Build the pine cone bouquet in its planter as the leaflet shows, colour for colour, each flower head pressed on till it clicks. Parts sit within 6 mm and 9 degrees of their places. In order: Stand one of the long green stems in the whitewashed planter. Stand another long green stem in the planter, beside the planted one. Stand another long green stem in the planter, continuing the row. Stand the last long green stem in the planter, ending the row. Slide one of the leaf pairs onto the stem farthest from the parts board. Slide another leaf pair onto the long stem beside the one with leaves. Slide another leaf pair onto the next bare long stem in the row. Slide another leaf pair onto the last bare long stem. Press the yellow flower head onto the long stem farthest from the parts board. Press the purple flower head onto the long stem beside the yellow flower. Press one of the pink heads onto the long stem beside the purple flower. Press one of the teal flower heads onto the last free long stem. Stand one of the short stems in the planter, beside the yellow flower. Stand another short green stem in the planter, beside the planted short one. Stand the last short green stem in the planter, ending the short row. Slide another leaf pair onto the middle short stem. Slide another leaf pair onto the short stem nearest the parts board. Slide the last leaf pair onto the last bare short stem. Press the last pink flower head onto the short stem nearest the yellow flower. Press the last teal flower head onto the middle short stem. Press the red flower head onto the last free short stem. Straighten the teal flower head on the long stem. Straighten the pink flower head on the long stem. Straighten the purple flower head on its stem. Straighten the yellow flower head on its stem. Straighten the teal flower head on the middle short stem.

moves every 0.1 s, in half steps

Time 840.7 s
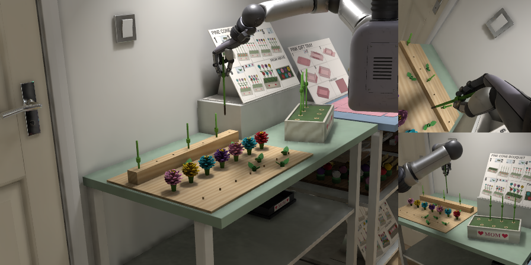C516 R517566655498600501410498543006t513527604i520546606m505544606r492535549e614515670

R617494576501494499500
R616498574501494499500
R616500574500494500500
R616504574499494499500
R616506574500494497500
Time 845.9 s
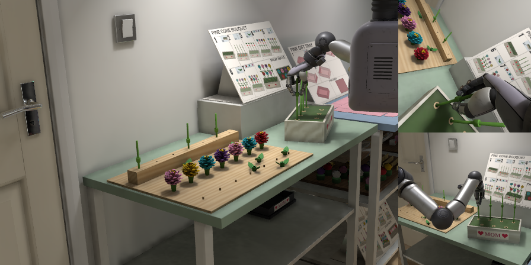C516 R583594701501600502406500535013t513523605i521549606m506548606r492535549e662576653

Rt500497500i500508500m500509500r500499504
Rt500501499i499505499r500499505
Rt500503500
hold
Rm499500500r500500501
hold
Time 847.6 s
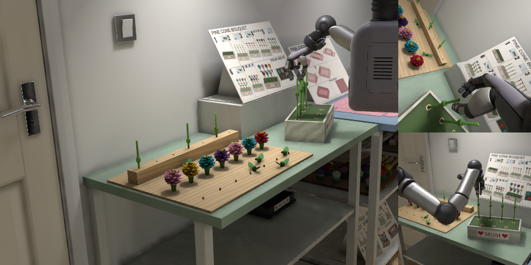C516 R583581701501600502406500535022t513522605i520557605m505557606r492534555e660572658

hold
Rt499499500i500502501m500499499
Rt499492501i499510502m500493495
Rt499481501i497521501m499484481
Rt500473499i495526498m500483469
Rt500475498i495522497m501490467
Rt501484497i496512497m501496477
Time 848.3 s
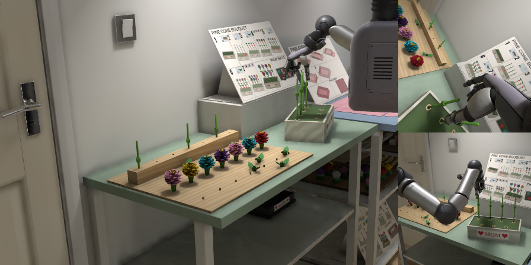C516 R583581701501600502406500535052t512497605i515584605m505538574r492534555e660572658

Rm500499490
Rm500499496
Rt500499500
hold
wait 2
R494480489500498500500t500508501i500492500e493500505
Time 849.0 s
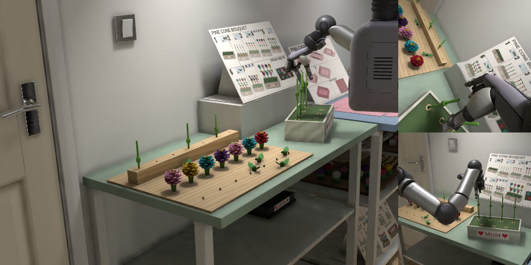C516 R583581701501600502406500535059t513489603i513585605m505537563r492534555e660572658

R486464477500496500500t500512501i500488500e489494512
R469454448500492500500t500512501e488488516
R453458420500488500500t500512500i500490499e490482518
R440470396500482500500t500512500i500495500e487480518
R433486383500476500500t500511500i500494500e487480518
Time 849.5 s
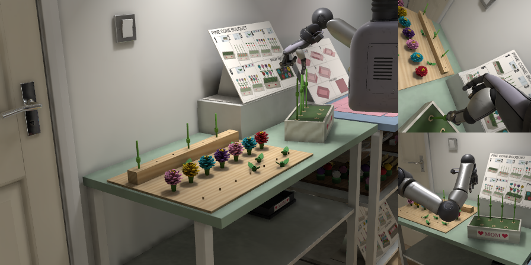C516 R577573690501600503404500529033t513507605i513569605m505537563r492534555e657569661

R430502378499470499500t500504500i500495500e484478521
R430516378499466499500t500503500
R433528380497462500500i500496500m500500499
R433536383497458500500t501516497i501484497m500500498r500500498
R436544386497454500500t500504500i500496500m500500499r500501500
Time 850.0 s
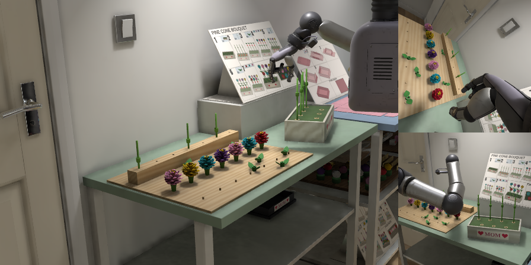C516 R563577665501600502400501505020t513516604i513560605m505537562r492534555e654563665

R437550390499452501500t499498500i499505500m500500501r500500501
R437558393497452503500t499493501i499509501m500500501
R438564396497452503500
R439570397497454500500
R442578400497458500500
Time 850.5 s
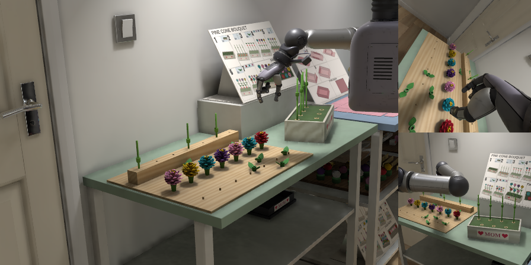C516 R551588643500600502404501471023t512514604i513564605m505536562r492534556e643544673

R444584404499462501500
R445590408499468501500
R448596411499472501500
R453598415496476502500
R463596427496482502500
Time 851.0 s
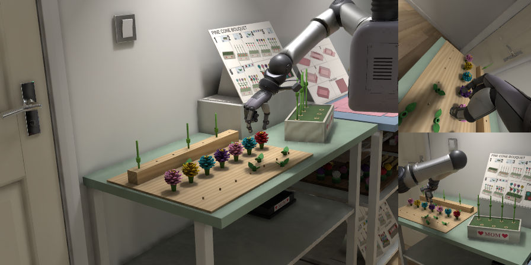C516 R540607624501600502413502451024t512514604i513564605m505536562r492534556e612525673

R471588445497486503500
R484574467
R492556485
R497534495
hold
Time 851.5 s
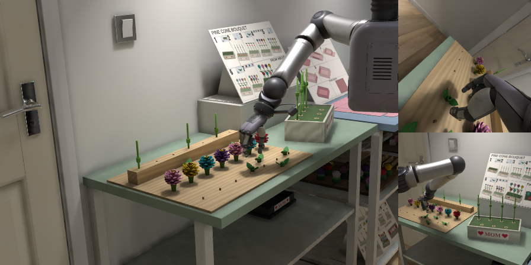C516 R537622617500600500416500445024t512514604i513564605m505536562r492534556e600535672

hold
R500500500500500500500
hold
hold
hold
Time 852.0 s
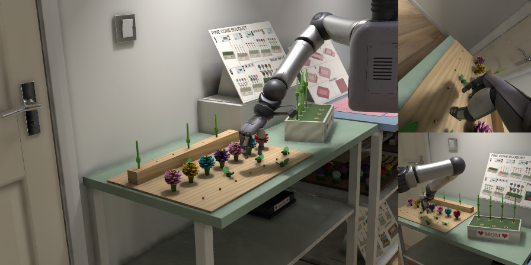C516 R537622618500600500416500446024t512514604i513564605m505536562r492534556e600535672

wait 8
R495484493t500506500i500496500
R485468489
R463452478500502500500i500496500
R439450469500504500500t500504500i500496500
R418466459t500503500
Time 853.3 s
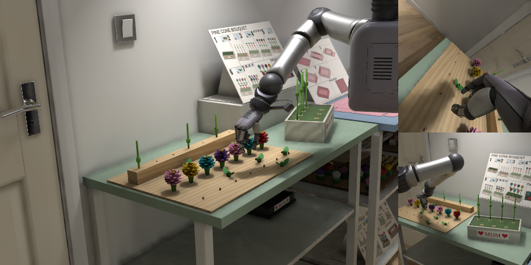C516 R532616615500600500416500446016t512520605i513560605m505536562r492534556e596531670

R410488454500504500500i500497500
R423516460500504500500t500505499i500496500r500500499
R444536469t502516495i502485496m500500498r500500498
R469544483t500504499i500497499m501500500r500500499
R488540492t500495501i499503501m500500501r500500501
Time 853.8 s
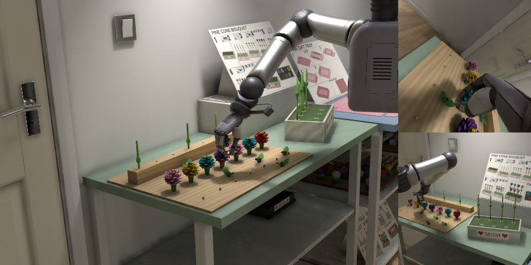C516 R518619608501600500414500448000t514531602i514549603m505536561r492534554e582532662

R497526497m500500501r500500501
hold
hold
hold
hold
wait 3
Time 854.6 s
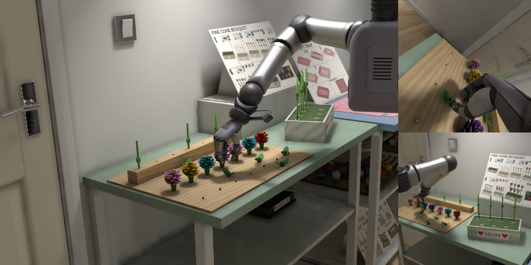C516 R517622608500600500414500448011t513522604i513556605m505536562r492534555e581536662

R500522497500498500500
R498542496
R498554496
R497548497500498500500
R500530497
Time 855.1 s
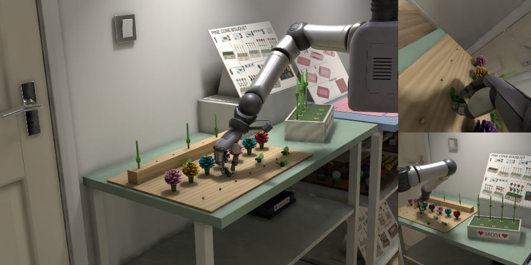C516 R517631607500600500415500447011t513522604i513556605m505536562r492534555e580541661

hold
R501504499
hold
hold
hold
Rt500505500i500495500
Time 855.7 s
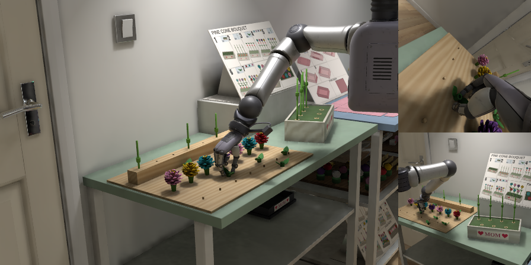C516 R517632607500600500415500447011t513522604i513556605m505536562r492534555e579543661

hold
Ri501495500
Rt500504500i501495500
Rt500504500i501495500
Ri500495500
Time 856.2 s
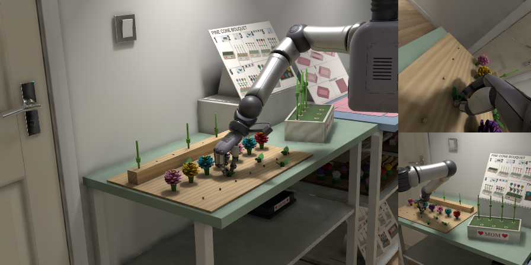C516 R517632607500600500415500447002t513528605i514549606m505536562r492534555e579543661

Rt500502499i500496498
Rt500506498i501492497m500500498r500500498
Rt501508497m500500497
Rt500510497i501492497r500500497
Rt501509497m500500497
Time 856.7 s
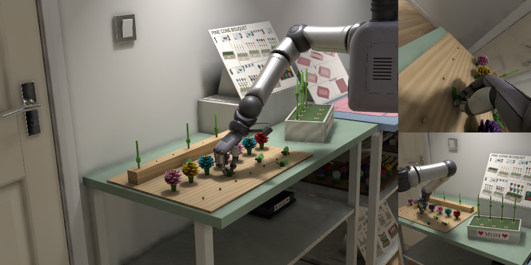C516 R517632607500600500415500447001t513529604i513547605m505537560r492534553e579543661

Rr500500498
Rt501508498m500500497r500500498
hold
Rm500500497r500500498
hold
R500496497m500500498r500501498
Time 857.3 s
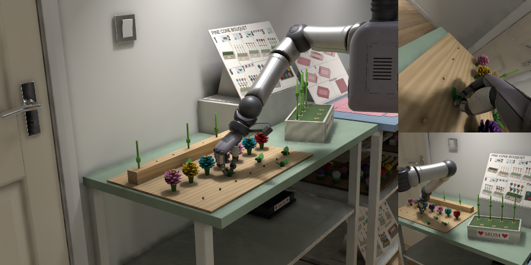C516 R517632607500600500415500447001t513529604i513547605m505537556r492534550e579543661

R500484497
R503468500m500501498r500501498
R509440514500502500500
R520414529500506500500
R533400551500508500500
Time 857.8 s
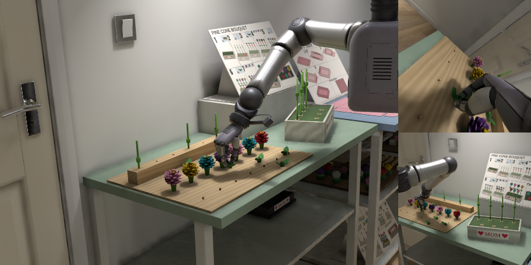C516 R518624609500600500415500448001t513529604i513547605m505538553r492535547e582536663

R545398570501510499500r500501499
R554406586501512499500
R560412594501514499500e618442533
R565422601500516500500
R567426603500518500500
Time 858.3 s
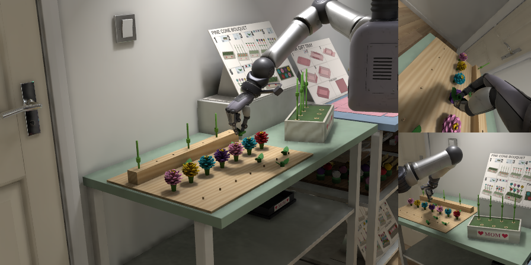C516 R528605627500600500410500456001t513529604i513547605m505538553r492536546e603522670

R570432605500520500500
R570434605501522499500
R570438608500524497500e649588510
R568442607500526497500e642626501
R570446608500528497500e620650486
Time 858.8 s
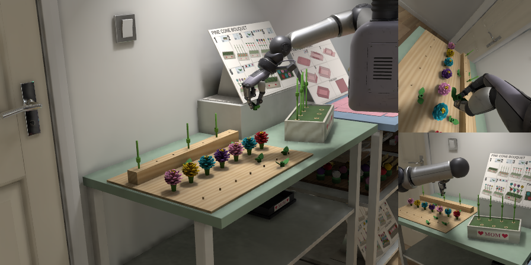C516 R542591650499600500404499471001t513529604i513547605m505538553r492536546e635533674

R570448611501530499500e593646474
R571450615501532499500e568624467
R573452616500534497500e553586467
R574454618500534497500e538556472
R576456619501534496500
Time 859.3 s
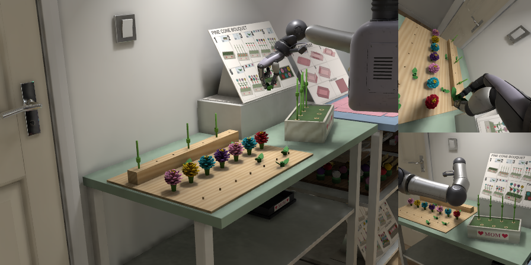C516 R556581673499600499400499493001t513529604i513547605m505538553r492536546e650557669

R576458619503534497500
R575460621503534497500
R575462621501532499500
R575464621501530499500
R575466621501528499500
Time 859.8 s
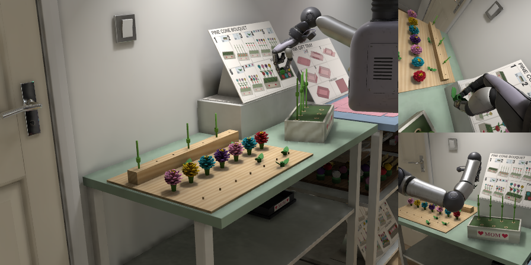C516 R571572698500600500401500515001t513529604i513547605m505538553r492536546e654561666

R575468621501526499500
R575470621501522499500e485480514
R576474622501520499500t502509497i501493498e487468515
R576478622501518499500e487458515
R576484622501516499500
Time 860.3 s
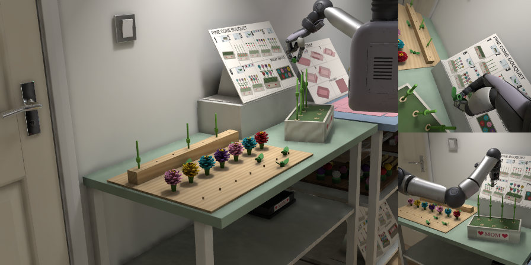C516 R586567724500600500405500531001t513529604i513548606m505538553r492536546e652556668

R575494621501514499500
R571504615501512499500
R559522596501510499500
R545538573503508497500
R528544544503506497500
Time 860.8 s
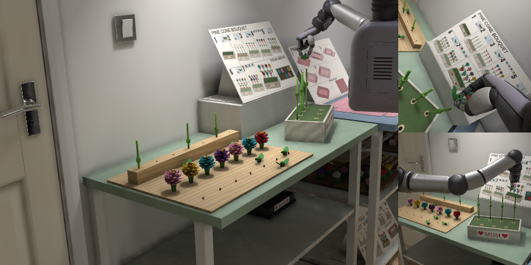C516 R600569746500600499407500538001t514530604i513548606m505538553r492536546e646544672

R514540520
R506528505t500507498i501491497
hold
hold
hold
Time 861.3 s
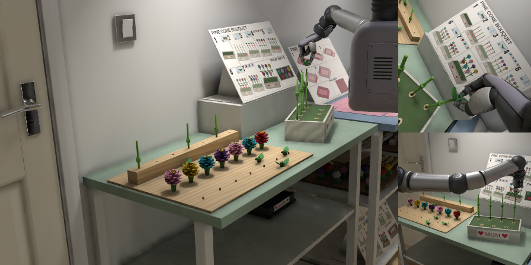C516 R601575749501600500408501539001t513529604i513548606m505538553r492536546e645544672

hold
hold
hold
hold
hold
hold
R497496497
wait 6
R501506499496500507500
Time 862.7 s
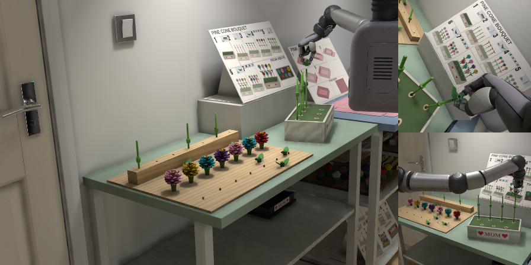C516 R601575749501600500408501539001t513529604i513548606m505538553r492536546e645544672

R504512501494498513500
R506516503494498513500
R501512501
R499510499
R499508499
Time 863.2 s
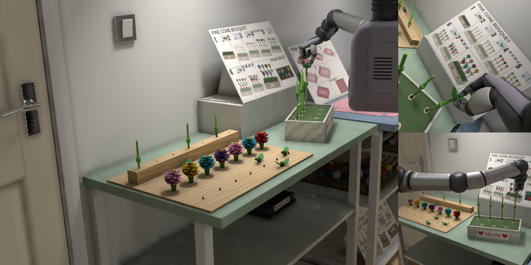C516 R602578749494600497408496538001t513529604i513548606m505538553r492536546e644543673

R499510499
R500510497
hold
hold
hold
hold
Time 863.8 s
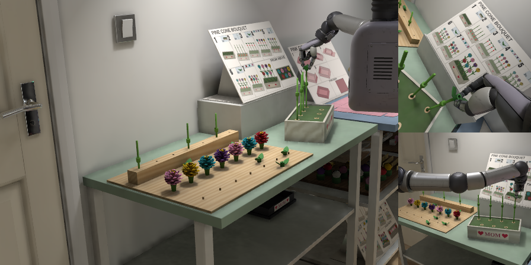C516 R602579749494600497408496538001t513529604i513548606m505538553r492536546e644544673

R498510496
R500522494
R498538493
R498546493
R498546493
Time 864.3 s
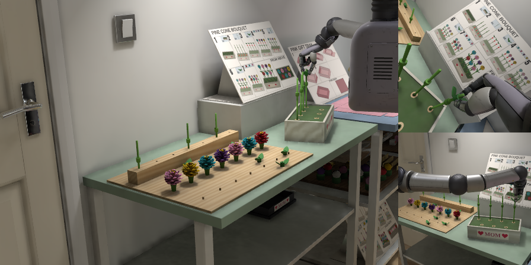C516 R601586749494600497408496538001t513529604i513548606m505538553r492536546e645545672

R500540494
R500528497
R500518497
hold
hold
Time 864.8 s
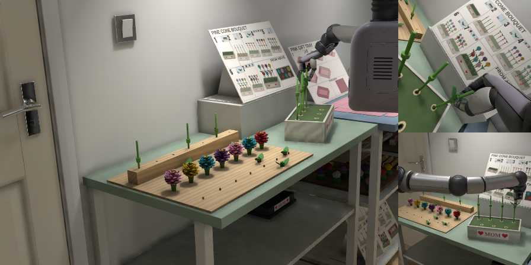C516 R601591749494600497408496538001t513529604i513548606m505538553r492536546e645546672

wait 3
Rt500504499i501496499
Rt501500500i500499500
Rt500498500i500501500
Rt500497500i500503500
Rt500496500i500504500
R498498496t500494500i499508500m500500502r500499502
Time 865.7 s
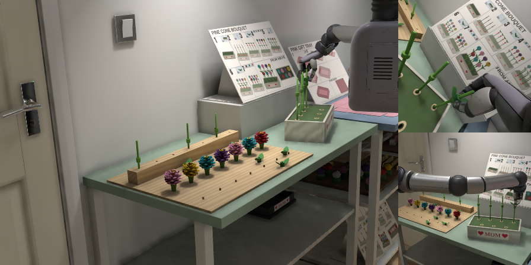C516 R602591749494600497408496538006t513526604i513551606m505538553r492536546e645546672

Rt500496500m500500503r500499504
Rm500499505r500499504
Ri500501499m500500503r500499505
Rm500498504r500499505
Rm500499504
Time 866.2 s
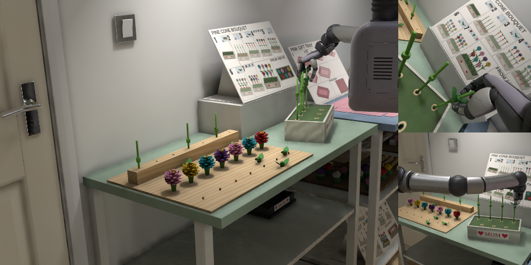C516 R601591749494600497408496538012t513522604i513557605m506537558r492534552e645547672

Rm500500504
Rm500500502r500500501
Rm500501501
Rm500500501
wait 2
R500486497t500492500i500508500
R500470497
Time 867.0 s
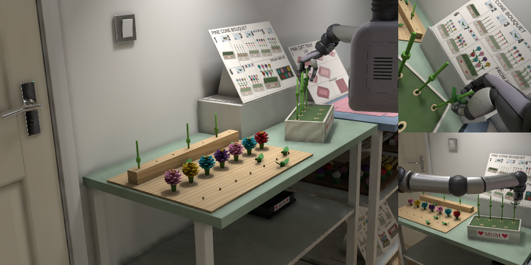C516 R601591749494600497408496538014t513521604i513559605m506536562r492534555e645547672

R500450497
R497432495
R491408486
R481390473
R463398445
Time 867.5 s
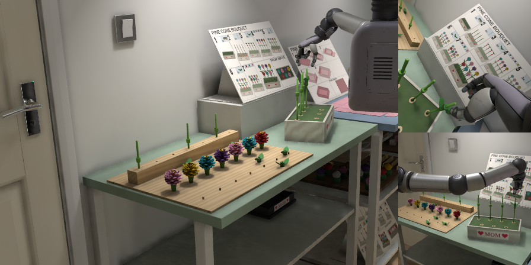C516 R600574747494600497408496538024t513514604i513565605m506536562r492534555e646545672

R444420418501502499500
R432458396
R426488385501502499500
R425514379500502497500
R425528377
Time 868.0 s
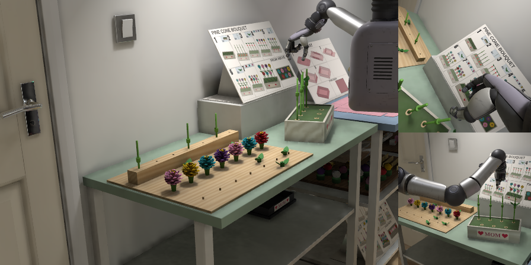C516 R588567728495600498408497540024t513514604i513565605m506536562r492534555e653555668

R427538378e524544476
R428546376500500500500e519538479
R430550378500502500500e517530481
R431552379500502497500e512520487
R434552379
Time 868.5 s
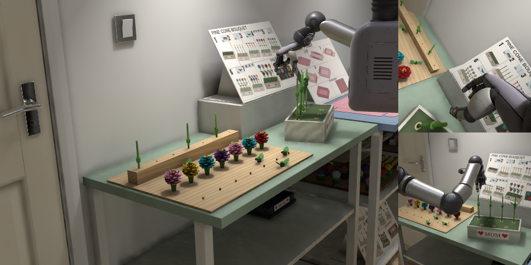C516 R572577700497600499409498541024t513514604i513565605m506536562r492534555e657562664

R434552379500502497500
R437554379
R437554379
R439556379500502500500
R441556380
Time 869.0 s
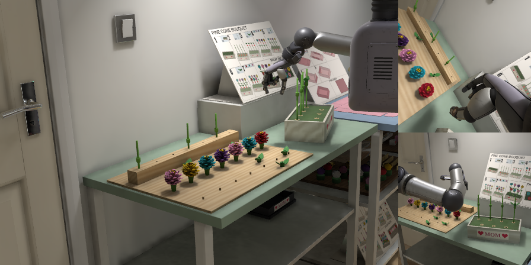C516 R561588678499600499409499542024t513514604i513565605m506536562r492534555e656559665

R442558379501502499500
R444560380
R445562381
R450566382500502500500
R453572388
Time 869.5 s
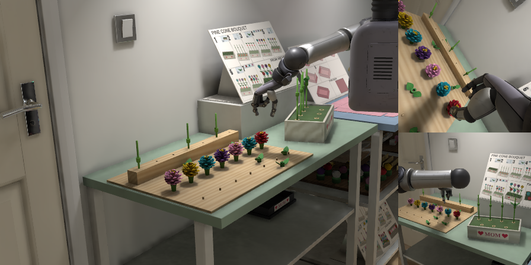C516 R549602651500600501410499544024t513514604i513565605m506536562r492534555e638541674

R459580393
R467586414
R477586436497500500500
R490574464
R496558483
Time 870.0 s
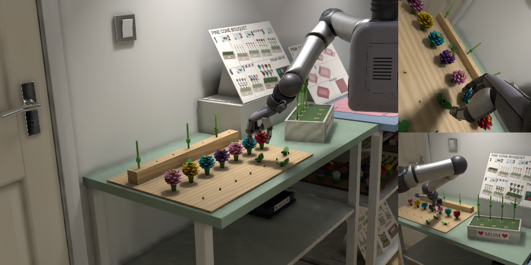C516 R543619637500600500410500544024t513514604i513565605m506536562r492534555e608533674

R500534494
hold
hold
hold
hold
hold
R500500500
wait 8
R503522497t500505500i500496500
